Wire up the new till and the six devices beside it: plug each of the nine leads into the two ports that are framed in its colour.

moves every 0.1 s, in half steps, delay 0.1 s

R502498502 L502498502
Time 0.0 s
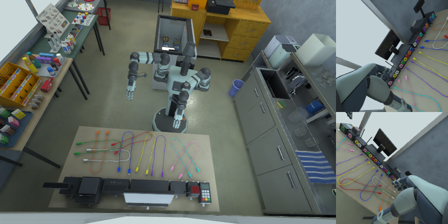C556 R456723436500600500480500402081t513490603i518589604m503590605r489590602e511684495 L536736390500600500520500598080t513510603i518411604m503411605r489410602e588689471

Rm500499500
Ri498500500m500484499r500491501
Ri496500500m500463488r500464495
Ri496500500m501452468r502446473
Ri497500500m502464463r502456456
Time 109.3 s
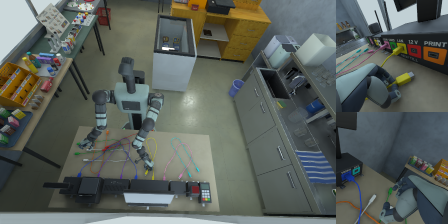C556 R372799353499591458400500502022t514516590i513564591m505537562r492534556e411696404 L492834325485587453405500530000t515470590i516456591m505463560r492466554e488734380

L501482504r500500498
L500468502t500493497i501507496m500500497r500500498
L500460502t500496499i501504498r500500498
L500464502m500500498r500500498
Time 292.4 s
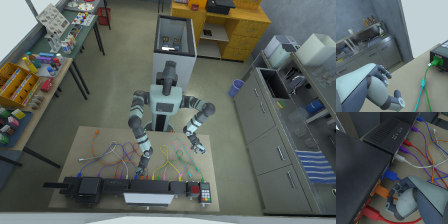C556 R482823312540580455414549512000t512531590i516544592m505537552r492536547e465732381 L595800352499591458400500503022t514484590i514437591m506464562r492466556e588702397

R502494479
R502494479
hold
hold
R500496492
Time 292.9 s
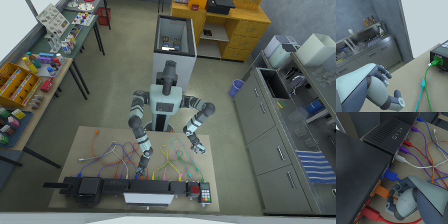C556 R482823312540580455414549512000t512531590i516545592m505537552r492536547e466733381 L595800352499591457400500503022t514484590i514437591m506464562r492466556e588702397

R500498500t504513493i503486491
R500500502t504509495i502491494m500500502r500499502
Rt503501499i500501498m500499506r500498505
Rt502495501i499509500m500500507
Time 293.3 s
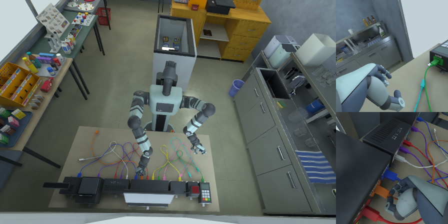C556 R482824312540579454414550511000t512531590i516544592m505537553r492536547e464732381 L595800351499591458400500503022t514484590i514437591m506464562r492466556e588702397

Rt502494501i499510500m500500507r500499505
Rt502493501i499509501m500500504r500499505
Rt502494501i499507500m500499503
Rt502495501i499505500m500500502
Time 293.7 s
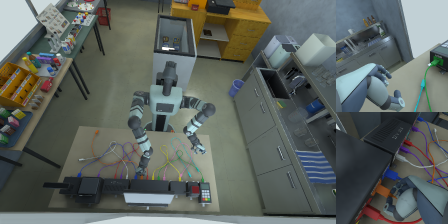C556 R482823312540579454414550511007t514526590i515553591m505537561r492534554e465732381 L595800351499591458400500503022t514484590i514437591m506464562r492466556e588702397

Rt500499500 Lt500498500i500502500
R495492507t499501500i499502501 L491500496500506500500t500495500i500505500
R496482511t499502500 L479500488498514500500
R496468519 L465502477498526500500i501505500
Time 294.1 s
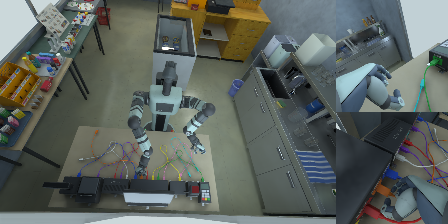C556 R482823312540579454414550510010t515523590i514556591m505537562r492533556e465731381 L595800351498591458400500505019t514483590i514438591m506464562r492466556e588702397

R498452529t500501500 L452506467498536500500i501505500
R496446542498500502500i500499500 L440510457496546501500t501498500
R488446550499498506500t500496500i500501499 L432512449496554503500t501498500i500502500
R471452557502498512500t499493500i499504499 L429510445496554503500t501497500
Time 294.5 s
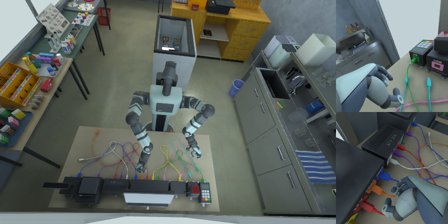C556 R481813320539579453413548510009t514525590i514556592m505537563r492533556e460719386 L582802341484590459407500536012t514479590i515445591m506464562r492466556e588704395

R453462561502498518500t499491501i499507500 L429510445496554501500t500499499i500503499r500500499
R439474560503496522500t499494500 L437508452496550501500t500501500i500500501
R429480560503494526500 L447506460496542503500t500499500i500502500
R425482561502496528500i500501500 L464504473498530502500i500499501
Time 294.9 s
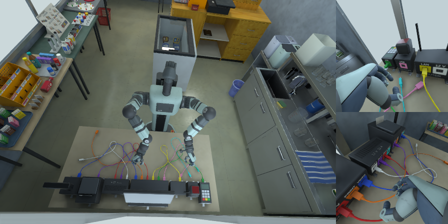C556 R471806331530584455408537509020t514517591i514562592m505537563r492533556e456712391 L569805331470589466425500566009t514477590i515446591m506464562r492466555e591707393

R425482561502496528500t500499500 L476502483498518502500i500499500r500500501
R427482560501496526500 L489502494498508500500
R427484560501496526500
R434486555503496524500
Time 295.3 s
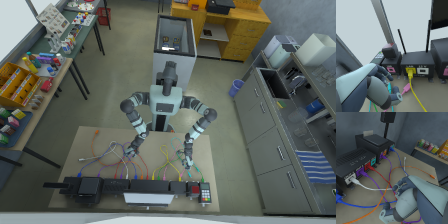C556 R454802344513589456402517506022t513516590i514563592m505537563r492533556e453705397 L563806326464588470436500577009t514476590i515445592m506464562r492466556e593710392

R444486544502496520500 L500498502
R460490533501498516500
R476494521500498510500
R490496510
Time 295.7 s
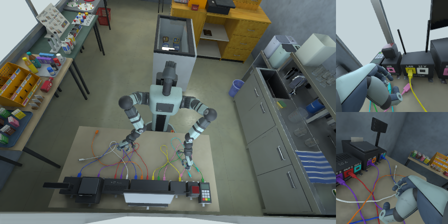C556 R440799354499591458400501503022t513515591i514563592m505537563r492533556e451701401 L563805326464588470436500577009t514476590i515445592m506464562r492466556e593710392

hold
R500500502
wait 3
L498498502
hold
L498498502
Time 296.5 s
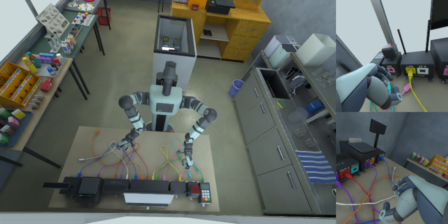C556 R440799355499590457400500503022t513515591i514563592m505537563r492533556e451701401 L562805326464588470436500577009t515476590i515445592m506464562r492466556e593710392

hold
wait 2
B500496497
B499488492
B498479487
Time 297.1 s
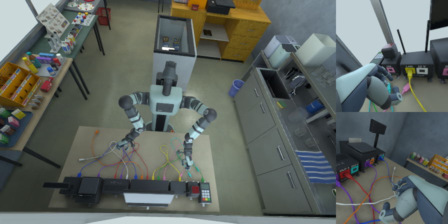C556 R439799355498590457400500503022t513515591i514563592m505537563r492533556e448701402 L561806326464588470437500577009t514476590i515445592m506464562r492466556e590710391

B498471482
B497463477
R495500503500500500500 B496456473
B496450469
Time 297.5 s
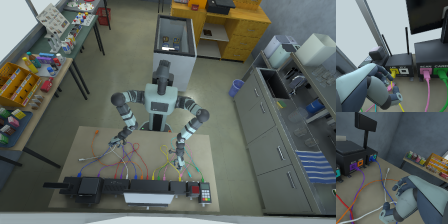C556 R417799362496591458400500510022t513515591i514563592m505537563r492533556e428701409 L538806326462588472441500581009t515476590i515445592m506464562r492466556e568710389

L499496504500500500500 B495446465
B494441462
B494437460
B494435459
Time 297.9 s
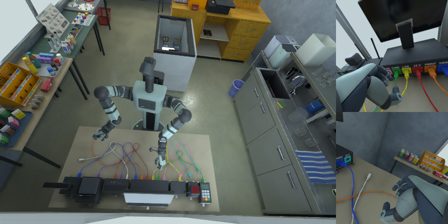C556 R386799375491591458402499519022t513515591i514563592m505537563r492533556e405701419 L503805327459588476449500586009t515476590i515445592m506464562r492466556e544710388

B494434458
B493434458
B493435459
B494438460
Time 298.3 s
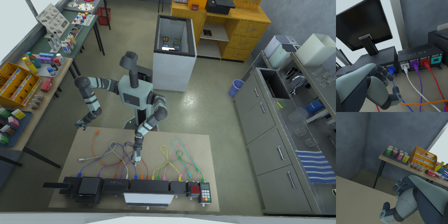C556 R341799401486591460406500533022t513515591i514563592m505537563r492533556e362701445 L449805337457588482462500593009t514476590i515445592m506464562r492466556e494710391

B494440462
B495444465
B496449468
B496455471
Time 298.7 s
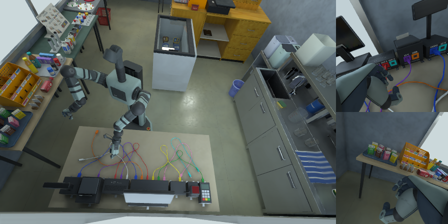C556 R312799423482591462409500542022t513515591i514563592m505537563r492533556e341701461 L413805348455588487472500596009t515476590i515445592m506464562r492466556e468710396

R504498499 B497463476
B498470481
B498477486
B499486491
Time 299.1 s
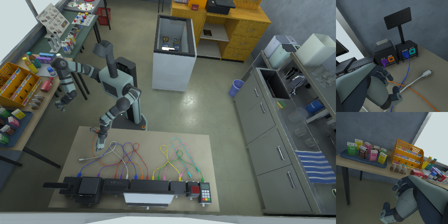C556 R290799443479591463413500550022t513515591i514563592m505537563r492533556e322701479 L385805360454588490480500598009t515476590i515445592m506464562r492466556e442710404

B500494496
L504500499
hold
hold
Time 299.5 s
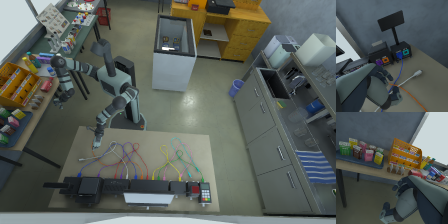C556 R287799446478591464414500551022t513515591i514563592m505537563r492533556e320701481 L381805362454588491481500598009t515476590i515445592m506464562r492466556e440710404

hold
hold
L496502499
L492508491
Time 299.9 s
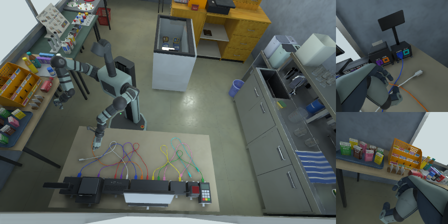C556 R288799446478591464414500551022t513515591i514563592m505537563r492533556e320701481 L381805362454588491481500598009t515476590i515445592m506464562r492466556e440710404

L484516481
L476520474
L469526470
L464530465500502500500
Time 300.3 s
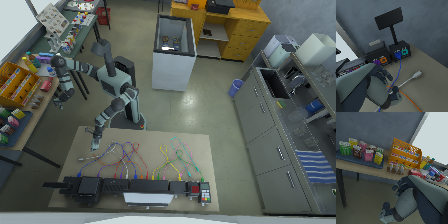C556 R288799446478591464414500551022t513515591i514563592m505537563r492533556e320701481 L377809357454588491481500598009t515476590i515445592m506464562r492466556e435715402

L462530463
L466530464
L469528468
L474522473
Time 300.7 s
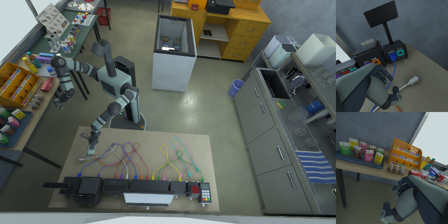C556 R288799446478591464414500551022t513515591i514563592m505537563r492533556e320701481 L369816349454588492482500598009t515476590i515445592m506464562r492466556e429722400

L480514482
L490510490
L497504495
hold
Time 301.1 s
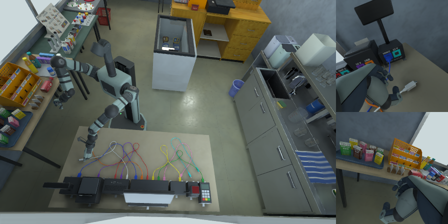C556 R288799446478591464414500551022t513515591i514563592m505537563r492533556e320701481 L365820344454588492482500598009t515476590i515445592m506464562r492466556e425728399

hold
hold
L498506502t500502500i500498500
L494516501500502498500
L490528502499502496500
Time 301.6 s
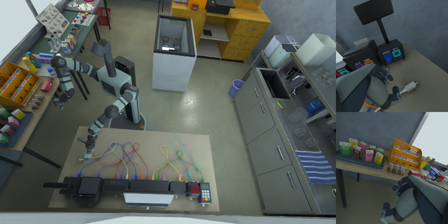C556 R288799446478591464414500551022t513515591i514563592m505537563r492533556e320701481 L364822344454588492482500598010t514477590i515444592m506464562r492466556e423730399

L488536502499500496500
L490534500
L492528502500500498500
L496518501
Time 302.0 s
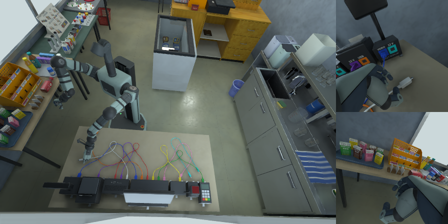C556 R288799446478591464414500551022t513515591i514563592m505537563r492533556e320701481 L362829344456590492483500599012t514478590i515443592m506464562r492466556e419736398

L500510502
hold
hold
hold
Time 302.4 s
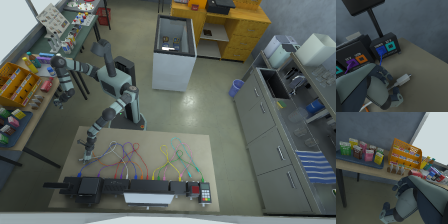C556 R288799446478591464414500551022t513515591i514563592m505537563r492533556e320701481 L361831344457590492483501599012t514478590i515443592m506464562r492466556e418737398

L498504500
L498510500
L498512502
L500512502
L502508502
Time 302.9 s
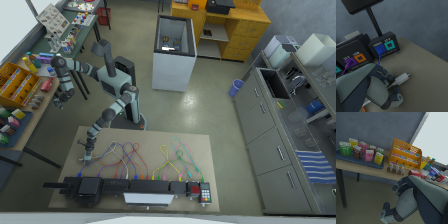C556 R288799446478591464414500551022t513515591i514563592m505537563r492533556e320701481 L361833344457590492483501599012t514478590i515443592m506464562r492466556e418739398

L502506502
hold
Li499500500
hold
